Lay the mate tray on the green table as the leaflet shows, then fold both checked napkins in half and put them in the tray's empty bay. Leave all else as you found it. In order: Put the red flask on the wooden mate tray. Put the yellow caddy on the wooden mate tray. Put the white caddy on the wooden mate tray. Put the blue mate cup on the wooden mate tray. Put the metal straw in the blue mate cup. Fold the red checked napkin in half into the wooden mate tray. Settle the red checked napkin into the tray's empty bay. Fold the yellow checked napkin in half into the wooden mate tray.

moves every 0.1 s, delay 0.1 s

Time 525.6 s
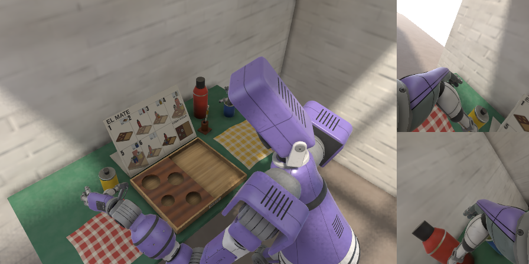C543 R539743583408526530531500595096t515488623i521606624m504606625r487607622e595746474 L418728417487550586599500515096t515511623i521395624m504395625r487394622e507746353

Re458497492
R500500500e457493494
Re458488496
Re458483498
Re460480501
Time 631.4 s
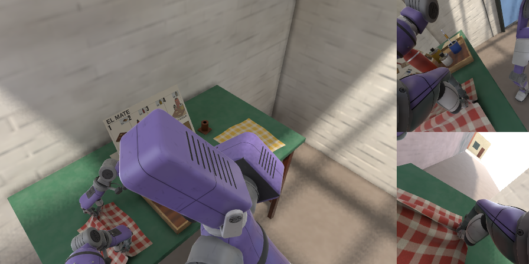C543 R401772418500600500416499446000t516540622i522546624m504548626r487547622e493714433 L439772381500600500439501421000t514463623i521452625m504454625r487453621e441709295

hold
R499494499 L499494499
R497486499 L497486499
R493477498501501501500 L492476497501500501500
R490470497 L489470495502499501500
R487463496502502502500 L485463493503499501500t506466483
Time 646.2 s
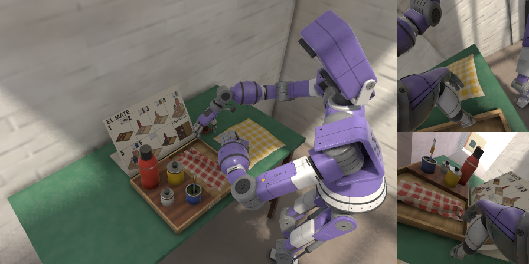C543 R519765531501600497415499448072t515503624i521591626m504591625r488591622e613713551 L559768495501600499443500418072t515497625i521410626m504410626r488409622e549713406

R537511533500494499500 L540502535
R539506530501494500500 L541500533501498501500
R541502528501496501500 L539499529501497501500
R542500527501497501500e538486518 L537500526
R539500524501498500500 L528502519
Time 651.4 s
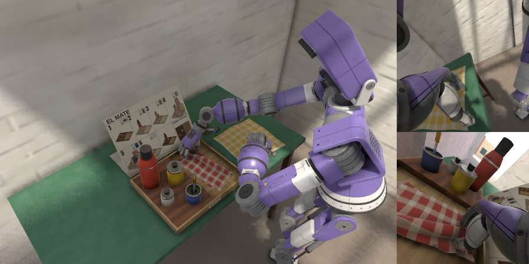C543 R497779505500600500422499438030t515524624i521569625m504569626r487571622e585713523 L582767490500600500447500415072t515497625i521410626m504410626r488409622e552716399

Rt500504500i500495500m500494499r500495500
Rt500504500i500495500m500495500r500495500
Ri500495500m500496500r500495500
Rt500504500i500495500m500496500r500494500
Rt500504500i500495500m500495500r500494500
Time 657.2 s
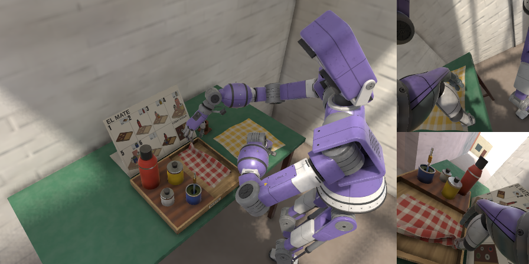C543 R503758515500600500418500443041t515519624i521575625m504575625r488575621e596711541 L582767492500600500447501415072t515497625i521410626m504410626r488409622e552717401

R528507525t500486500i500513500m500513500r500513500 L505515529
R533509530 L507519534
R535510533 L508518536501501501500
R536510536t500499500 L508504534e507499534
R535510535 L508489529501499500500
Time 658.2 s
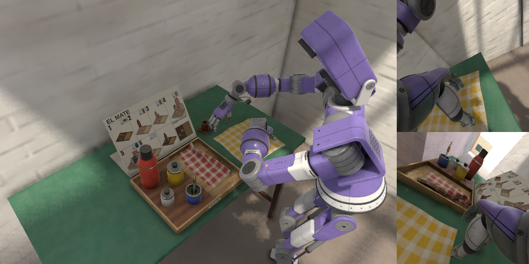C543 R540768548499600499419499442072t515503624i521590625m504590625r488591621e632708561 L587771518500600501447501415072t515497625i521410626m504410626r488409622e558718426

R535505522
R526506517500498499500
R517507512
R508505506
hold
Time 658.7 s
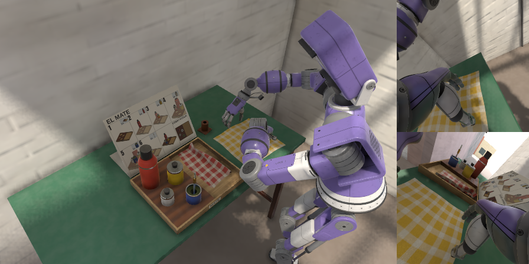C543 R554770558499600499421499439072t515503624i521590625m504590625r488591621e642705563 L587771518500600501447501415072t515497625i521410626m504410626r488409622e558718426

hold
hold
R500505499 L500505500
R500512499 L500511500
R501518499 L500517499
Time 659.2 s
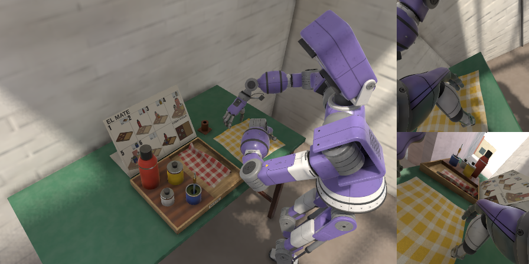C543 R554773557500600499421499439072t515503624i521590625m504590625r488591621e641706562 L587773517501600501447501415072t515497625i521410626m504410626r488409622e559719426

R501520500 L500520499500501500500
R501519499 L500519499
R501515499 L500516499
R500510500 L500511499
R500507500500501500500 L500508499
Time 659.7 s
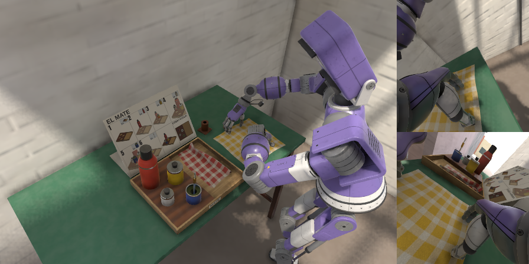C543 R555782557500600499421499439072t515503624i521590625m504590625r488591621e640711560 L587782517501600501446501416072t515497625i521410626m504410626r488409622e562722426

R500504500 L500504500
hold
Lt500497500i500501500m500501500r500504500
Lt500492500i500504500m500502499r500505500
Rt500503500i500497500m500497500r500497500 Lt500484500i500508500m500505499
Rt500505500i500495500m500495500r500495500 L499501500t501472497i500515499m500509499r500503500
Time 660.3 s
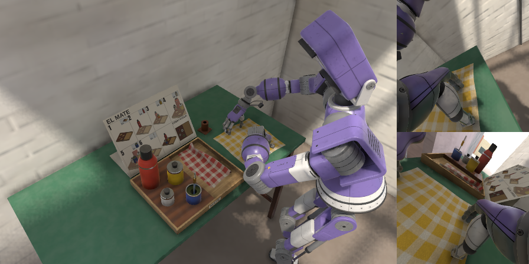C543 R555783557499600499421499439072t515503624i521590625m504590625r488591621e640711559 L587783517500600501446501416068t515494625i521412626m504411625r488413622e562722426

Ri500495500r500495500 L499501501t502463493i500520498m500513499r500505500
R500501500t500505500i500495500m500495500r500495500 Lt503465490i500521496m500515498r500509500
Rt500505500i500495500m500495500r500495500 Lt499510502i500499501m500501501r500504500
Ri500495500m500495500r500495500 Lt498516505i500498501m500502501r500505500
Rt500505500i500495500m500495500r500495500 Lt498512506i500499502m500502502r500505500
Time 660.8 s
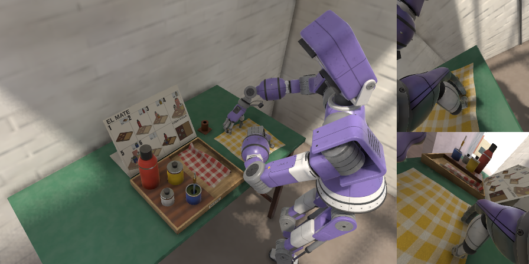C543 R555783557500600499421499439062t515507624i521582625m504586625r488582621e640711559 L587783517500600500446501416023t516466622i521431624m504425624r488421622e562722426

Rt500505500i500495500m500495500r500495500
Rt500505500i500495500m500495500r500495500 Lt500497500i500504500m500505500r500505500
Rt500505500i500495500m500495500r500495500 Lt500494500i500505500m500506500r500506500
Rt500505500i500495500m500495500r500495500 Li500505500m500506500
Rt500505500i500495500m500495500r500495500 Li500504500m500505500r500506500
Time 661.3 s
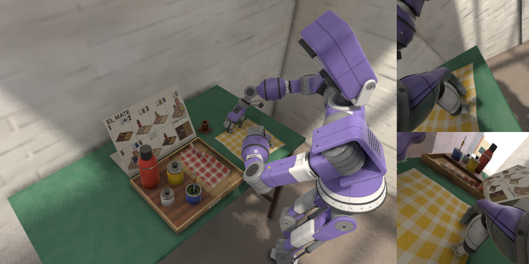C543 R555783557500600499421499439052t515511624i521575625m504581625r488575621e640711559 L587783517500600500446501416023t515472625i521436625m504432626r488429622e562722426

Rt500505500i500495500m500495500r500495500 Lt500493499i500505500m500506500r500506500
Rt500505500i500495500m500495500r500495500 Lt500492499i500505500m500506500r500506500
R500500500t501506500i500495500m500495500r500495500 L500500500t500492499i500505500m500506500r500506500
Ri500495500m500495500r500496500 Lt500493499i500505500m500506500r500506500
Rt500506500i500495500m500495500r500496500 Lt500494500i500505500m500506500r500506500
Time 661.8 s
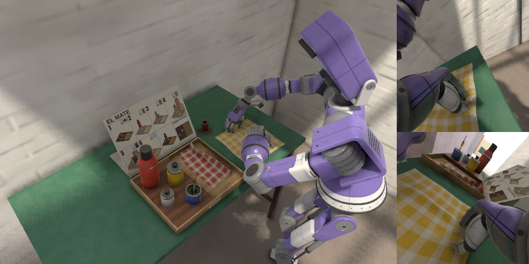C543 R555783557500600499421499439040t515516624i521567625m504576625r488567621e640711560 L587782517500600500446501416008t515465625i521443625m504441626r488438622e562722426

Rt500506500i500495500m500495500r500496500 Lt500495500i500506500m500506500r500506500
Rt500506500i500495500m500495500r500496500 Lt500495500i500506500m500506500r500506500
Rt500506500i500495500m500494500r500496500 Lt500494500i500506499m500506500r500506500
Rt500507500i500494500m500495500r500496500 Lt500493498i500505498m500502499
R500501500t500507500i500494500m500494500r500496500 L500501501t500492498m500501499
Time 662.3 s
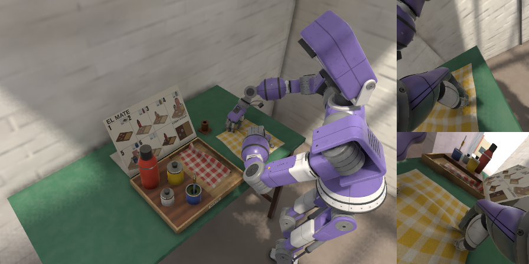C543 R555782557500600499421499439028t515521625i521560626m504568626r488561621e640711560 L587782517500600501446501416000t515460626i521449626m504450626r488447622e562722426

R500502500t500508500i500494500m500494500r500495500 L500502501t500497498i500501499
Rt500508500i500493500m500494500r500495500 Lt501488496i499509497m500503499r500505500
R500503500t500504499i500493499m500494500r500495500 Lt503474489i498517493m500507496
Ri500492498m500494500r500495500 Lt505463481i497524489m501510495
Rm500494500r500495500 Lt505464480
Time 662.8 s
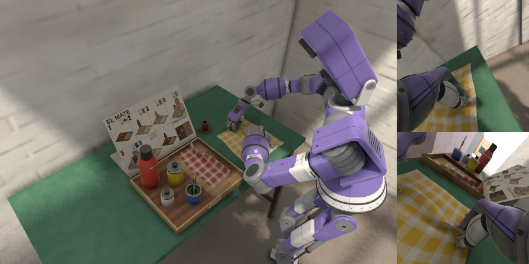C543 R555782557500600500421499439016t515525625i521552626m504559626r488554622e640711560 L587783517500600501446501416000t514455624i523450626m504451625r488453622e562722426

Ri500499500m500494500r500495500 L500501500m501510495
Rm500494499r500496500 Lt506468482
Rt500504500i500501500m500498499
Rt501517496i499492497m501496498 Li496521489
Rt503530490i498485493m501493496
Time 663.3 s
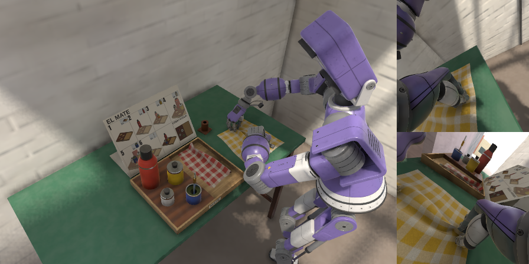C543 R555783557500600499421499439007t515527625i521547624m504552625r488547622e640711559 L587783517501600501446501416000t513451623i522451625m503451625r488453622e562722426

R500502500t504538483i498481490m501489495
hold
Rt505534484m500493497
Rt505535484m500492497
hold
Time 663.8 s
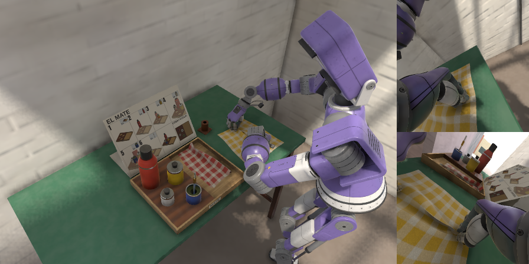C543 R555783557500600499421499439000t514534623i521545624m504547623r488547622e640711559 L587783517501600501446501416000t513451623i522451625m503451625r488453622e562722426

Rt506536483m502492496
Rm502492496
hold
Rm499491495
hold
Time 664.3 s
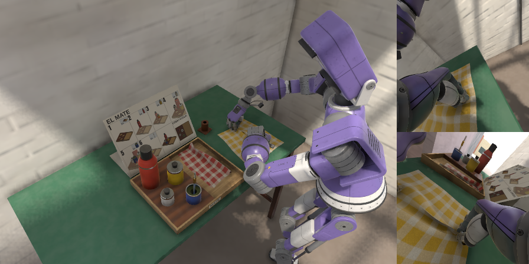C543 R555783557500600499421499439000t514535624i521546624m504547624r488547622e640711559 L587783517501600501446501416000t513451623i522451625m503451625r488453622e562722426

hold
Rm502492496
hold
hold
hold
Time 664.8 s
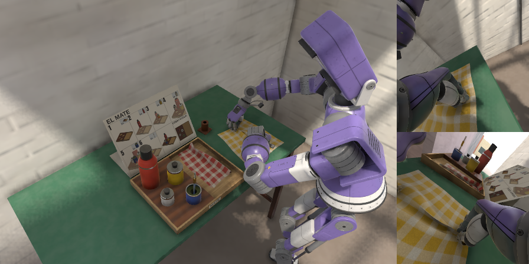C543 R555782557499600499421499439000t514535624i521546624m507547624r488547622e640711559 L587783517501600501446501416000t513451623i522451625m503451625r488453622e562722426

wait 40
L500497500
L501493501t505480490i498511495m501503498r499493501
L502491501t503509501i499491501m499484502r498479502
L502492501t503529502i500470501m499469501r499470501
L501495501t502538502i499470500m500472501r500473499
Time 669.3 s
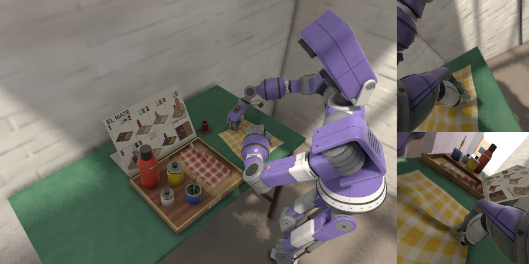C543 R554782557499600499420499439000t514535624i521546624m507547624r488547622e640711559 L588780517500600501446501416000t514453623i523446626m503443626r486440624e561722426

Lt500532501i499479499m502485499r502484498
Li499488499m502491499r501490498
hold
hold
hold
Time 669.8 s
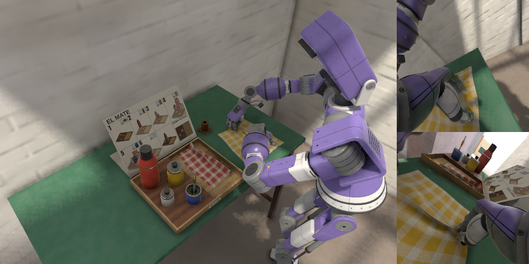C543 R554782557499600499420499439000t514535624i521546624m507547624r488547622e640711559 L588779517500600501446501416059t515490625i521416626m504416625r487416621e561721426

hold
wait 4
L500504500
L500508500
L501509500
L501508500
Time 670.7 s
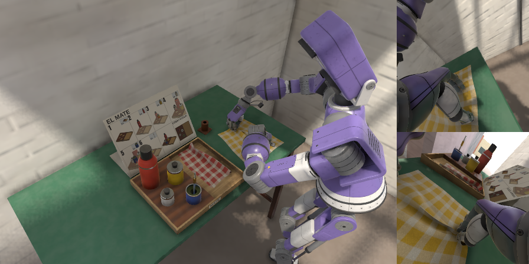C543 R554782557499600499420499439000t514535624i521546624m507547624r488547622e640711559 L588782517501600501446501416060t515491625i521415626m504416625r487415621e562722426

hold
hold
hold
L499501500t500494500i500504500m500505500r500505500
hold
L499501501i500504500m500505500r500505500
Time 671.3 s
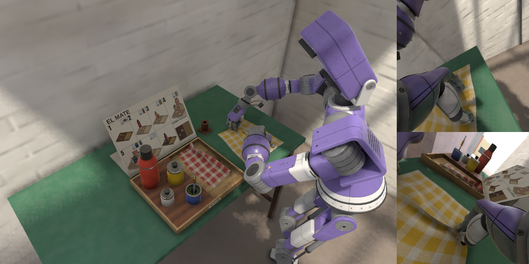C543 R554782557499600499420499439000t514535624i521546624m507547624r488547622e640711559 L588783517500600500446501416056t515490625i521418626m504418625r487419621e562722426

Li500505500m500505500r500505500
L500501501500500500500i500505500m500505500r500505500
Lt500500499i500505500m500505500r500505500
Lt500501500i500506500m500505500r500505500
Li500506500m500506500r500505500
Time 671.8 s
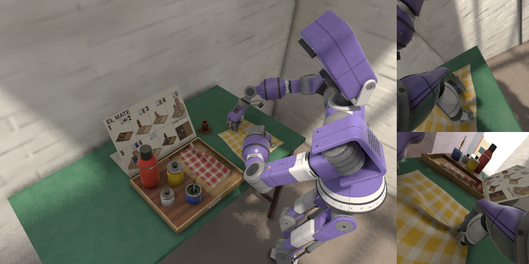C543 R554782557499600499420499439000t514535624i521546624m507547624r488547622e640711559 L588783518500600500446501416049t515489624i521425626m504424626r487426621e562722427

Li500506500r500505500
Li500506500m500506500r500505500
Li500506500m500506500r500505500
Li500506500m500506500r500505500
Li500506500m500507499r500505500
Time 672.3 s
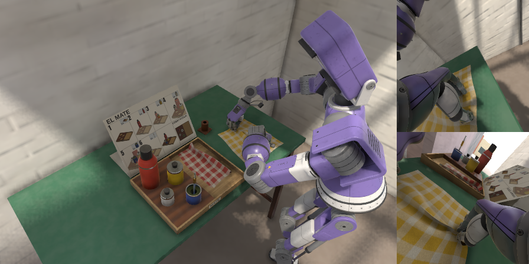C543 R555782557499600499420499439000t514535624i521546624m507547624r488547622e640711559 L588782518501600501446501416042t515489625i521435626m504429626r487434621e563722427

Li500506500m500507499r500505500
Li500507499m500507499r500505500
Li500508500m500505500r500505500
Li500508499m500505500r500505500
Li500502499m500505500r500505500
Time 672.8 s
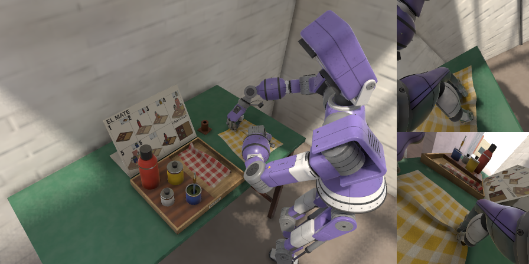C543 R555782557499600499420499439000t514535624i521546624m507547624r488547622e640711559 L588782518501600501446501416034t515489625i522442627m504439625r487442622e562722427

L499502499m500505500r500505500
Lm500505500r500505500
Lm500505500r500505500
Lm500506500r500505500
Lm500506500r500505500
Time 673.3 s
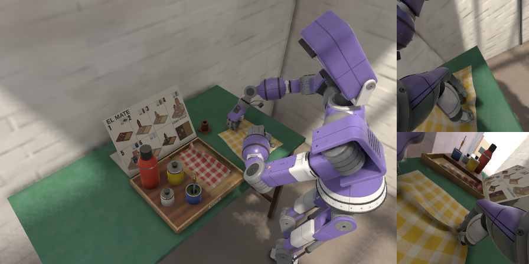C543 R555782557499600499420499439000t514535624i521546624m507547624r488547622e640711559 L588783518500600501446501416031t515489625i522442625m504445626r487449622e562722427

Lt500486499i499504499m500503499r500500499
Lt502471495i499512496m500506496r500499500
Lt503459488i498519492m501510494r500499500
Lt504464487i499519492m501511495r500502500
Lt503475490m501509497r500503500
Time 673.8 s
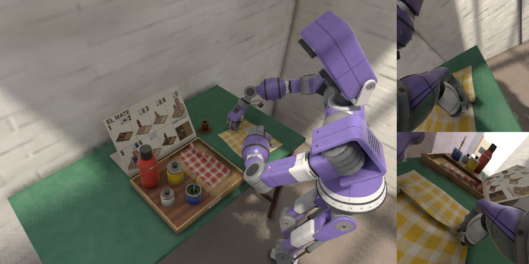C543 R554782557499600499420499439000t514535624i521546624m507547624r488547622e640711559 L588783517500600500446500416000t515466621i518452622m505453622r487451622e562722426

Lt504474489i502516493m500508497
Lt503473488i501517492m500509496
Lt503472487i500519492m499511495
Lt503470487i499520491m502509496
Lt503469486i498520490
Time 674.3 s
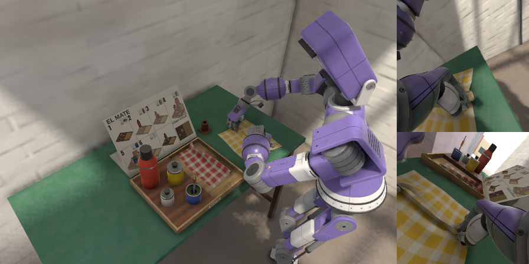C543 R555782557499600499420499439000t514535624i521546624m507547624r488547622e640711559 L588782518500600501446501416000t516467623i520454624m504456623r487453622e562722427

Lt503467486i498520490
Lt503467485
Lt503466484
Lt503465484
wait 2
R501497500 L500497499
R501491500 L500491499
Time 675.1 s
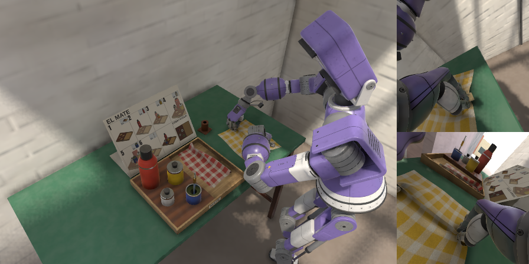C543 R555782557499600499420499439000t514535624i521546624m507547624r488547622e640711560 L588782518501600500446501416000t517467624i521454624m504457623r487453622e562722427

R499485500 L501485501
R499481500 L502481502
R499481500 L502481503
R499483500 L502484503
R499490500 L501490502
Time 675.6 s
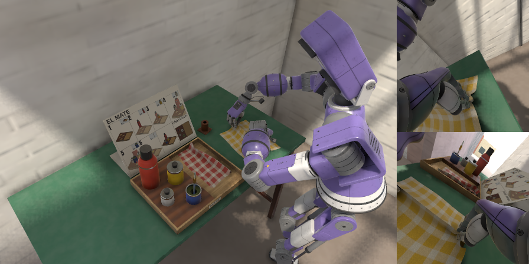C543 R554774557499600500421499439000t514535624i521546624m507547624r488547622e642706562 L588773519500600501446501416000t517467624i521453624m504458623r487453622e560720427

R499497500
hold
hold
hold
hold
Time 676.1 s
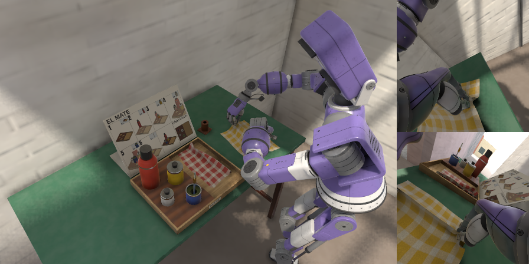C543 R554772557500600499421499439000t514535624i521546624m507547624r488547622e642706563 L588772519500600500446501416000t517466624i521453624m504458623r487453622e560719427

hold
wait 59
R497494498 L498494497
R494487494 L494488494
R488481488 L489482489499499500500
R482477483 L484477484
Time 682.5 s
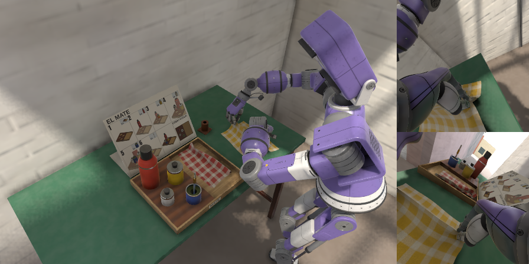C543 R551767554500600499421499439000t514535624i521546624m507547624r488547622e640705563 L586767516500600500447500415000t517466624i521453625m504458623r487453622e557718425

R477473477499500499500 L479472479499499499500
R474471473499501499500 L476471475
R472470471499501499500 L475471473499499499500
R471470470499501499500 L475470473498499499500e482481474
R471470469499502499500 L475471472498499499500
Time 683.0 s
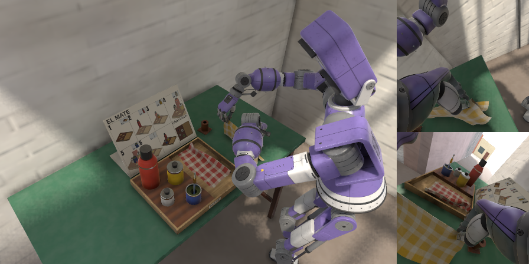C543 R538752540501600498420500440000t514535624i521546624m507547624r488547622e628706561 L574751503501600499448500414000t517466624i521453625m504458623r487453622e548710412

R471473468499502500500t505535483 L475473471
R470475467499502500500 L473476470499499499500
R468477467500503500500 L471477469
R466482468500503500500 L469483469
R464486467500503500500 L466486469500501500500
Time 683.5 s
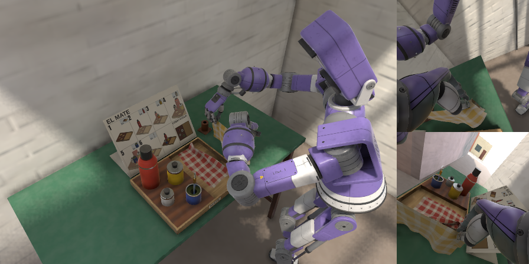C543 R521739522502600497417500444000t514535624i521546624m507547624r488547622e609706554 L559739487502600498450499414000t517466624i521453625m504458623r487453622e543702396

R463491468501504501500 L464492469
R462495469501504501500 L463495469
R461500470501503501500 L462499470500501501500
R461502471501503502500 L461503471501501501500
R461506472501503502500 L460506472501501501500
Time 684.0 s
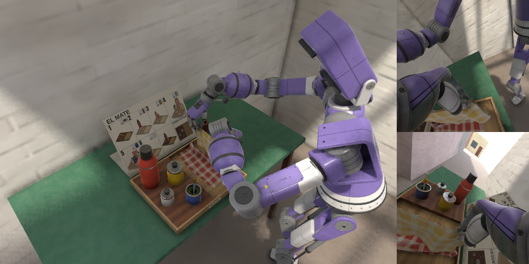C543 R500737506501600498414500450000t514535624i521546624m507547624r488547622e589704539 L539737470502600499448500415000t517466624i521453625m504458623r487453622e543698382

R460508473501503502500 L460508473e501494487
R462510475 L463511475500501501500e500495492
R466512479501502501500 L467513479e501498496
R475516485501502501500 L474516484
R484519492 L484519491500500501500
